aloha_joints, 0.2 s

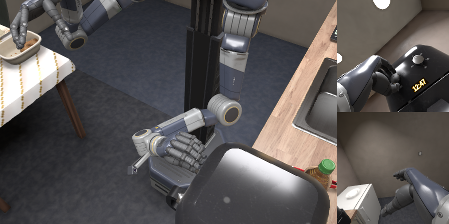R joints 29 66 -24 113 44 -89 67, 533 -117 472, 42 70 -58, 91 -30 30, 96, tips 15 -12 123, 21 106 124, 4 106 125, -13 107 122, -28 104 102. L joints 15 29 -45 66 -107 -107 70, 509 327 248, 1 100 -1, -16 -1 -99, 28, tips 15 -23 124, 21 -67 125, 4 -65 126, -12 -64 122, -28 -64 109. Torso joints 627. Camera 847 493 903, -52 -39 -76, -58 81 -2
[0.254, 0.502, -0.786, 1.154, -1.867, -1.859, 1.217, 0.29, 0.015, -0.023, 0.124, 0.021, -0.067, 0.125, 0.004, -0.065, 0.126, -0.012, -0.064, 0.122, -0.028, -0.064, 0.109, 0.499, 1.160, -0.421, 1.974, 0.771, -1.561, 1.166, 1.00, 0.015, -0.012, 0.123, 0.021, 0.106, 0.124, 0.004, 0.106, 0.125, -0.013, 0.107, 0.122, -0.028, 0.104, 0.102, 0.627]

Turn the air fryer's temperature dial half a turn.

[0.255, 0.502, -0.786, 1.154, -1.867, -1.858, 1.218, 0.23, 0.016, -0.030, 0.123, 0.021, -0.062, 0.125, 0.004, -0.063, 0.125, -0.012, -0.061, 0.122, -0.028, -0.063, 0.109, 0.499, 1.160, -0.422, 1.974, 0.770, -1.561, 1.167, 1.00, 0.015, -0.012, 0.123, 0.021, 0.106, 0.124, 0.004, 0.106, 0.125, -0.013, 0.107, 0.122, -0.028, 0.104, 0.102, 0.627]
